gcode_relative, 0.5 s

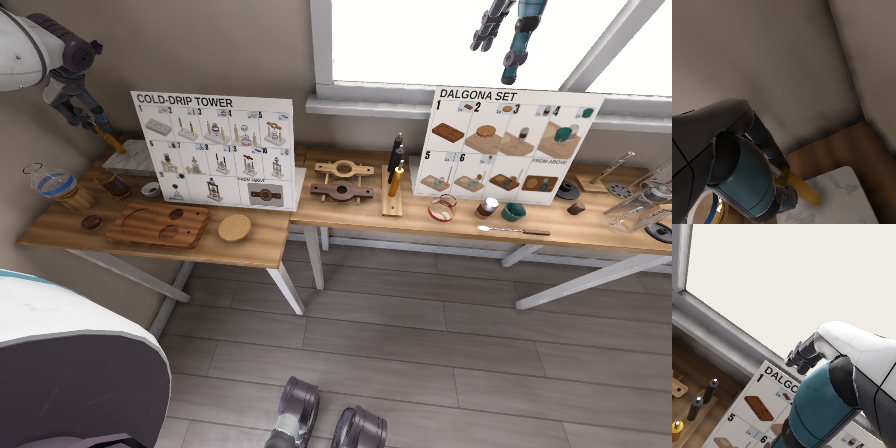R 782 -78 382, -1 1 -100, 94 34 0, 119, tips 21 -14 152, 30 130 154, 6 130 155. L 559 962 130, -1 0 -100, 41 -91 0, 6, tips 21 -38 153, 24 -75 155, 9 -54 83. Base. Camera 220 25 556, 52 19 -83, 35 -94 0

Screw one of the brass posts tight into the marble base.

T2 G91 G1 X2.3 Y1.8 Z1.0 A0.0 B-0.6 C-46.3 S0.0
T2 M100 (thumb) 0.0 4.7 1.7
T2 M100 (index) -0.3 -5.7 2.6
T2 M100 (middle) 0.1 -2.4 -2.5
